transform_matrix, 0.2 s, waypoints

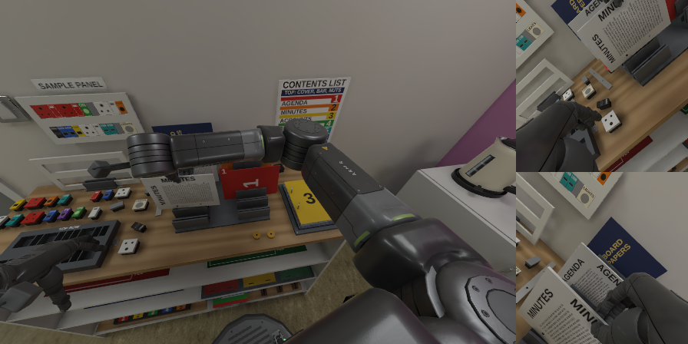R 511 31 218, 16 -4 -99, 98 -11 16, 0, tips 16 41 123, 20 54 125, 3 52 124, -13 49 121, -27 51 110. L 360 269 142, 0 0 -100, -94 34 0, 96, tips 15 12 123, 21 -106 124, 4 -106 125, -13 -107 122, -28 -104 102. Base. Camera 77 -32 579, 67 -31 -67, -41 -91 1
right matrix: 0.119 0.980 0.160 0.511 0.993 -0.115 -0.039 0.031 -0.019 0.164 -0.986 0.218; gripper: 0.000; thumb: 0.016 0.041 0.123; index: 0.020 0.054 0.125; middle: 0.003 0.052 0.124; ring: -0.013 0.049 0.121; little: -0.027 0.051 0.110
left matrix: -0.341 -0.940 -0.001 0.360 -0.940 0.341 -0.002 0.269 0.002 0.001 -1.000 0.142; gripper: 0.096; thumb: 0.015 0.012 0.123; index: 0.021 -0.106 0.124; middle: 0.004 -0.106 0.125; ring: -0.013 -0.107 0.122; little: -0.028 -0.104 0.102
base: 0.000 0.000 0.000

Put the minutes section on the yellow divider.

right matrix: 0.272 0.962 0.011 0.495 0.954 -0.271 0.132 -0.027 0.130 -0.025 -0.991 0.268; thumb: 0.020 0.074 0.104; index: 0.020 0.032 0.114; middle: 0.005 0.044 0.120; ring: -0.011 0.044 0.119
left matrix: -0.341 -0.940 0.001 0.360 -0.940 0.341 0.000 0.269 0.000 -0.001 -1.000 0.143
base: 0.000 -0.001 0.000
